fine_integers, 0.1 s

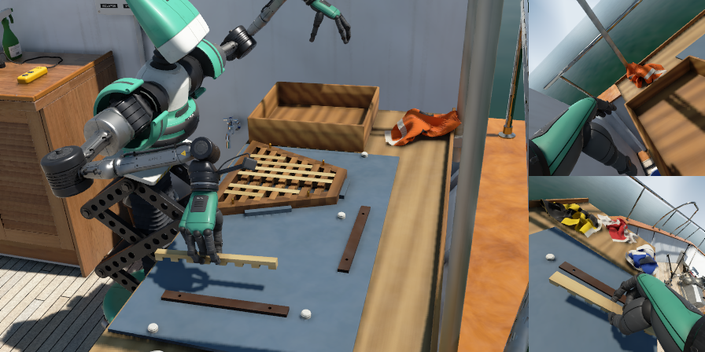R 460 -559 934, 14 1 -99, 5 -100 0, 0, tips 14 32 124, 21 61 125, 6 34 76, -13 63 122, -19 33 63. L 462 473 1101, 0 0 -100, -100 0 0, 96, tips 15 12 123, 21 -106 124, 4 -106 125, -12 -107 122, -28 -104 102. Base. Camera 923 -1483 1677, -31 82 -48, 95 32 -6
46000,-55859,93411,-31264,-734,-2238,39,1377,3222,12416,2149,6074,12459,561,3449,7590,-1283,6278,12209,-1868,3345,6252,46164,47263,110134,22208,-22184,-11,9600,1511,1203,12308,2108,-10567,12423,402,-10621,12530,-1249,-10690,12154,-2809,-10438,10221,0,0,0

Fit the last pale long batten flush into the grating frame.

46212,-50638,93600,-31267,-615,-2290,0,1389,3968,12204,2099,5484,12265,563,3408,7649,-1271,6186,12168,-1851,3319,6286,46179,47303,110110,22204,-22181,-6,9600,1511,1203,12308,2108,-10567,12423,402,-10621,12530,-1249,-10690,12154,-2809,-10438,10221,-1,-1,2
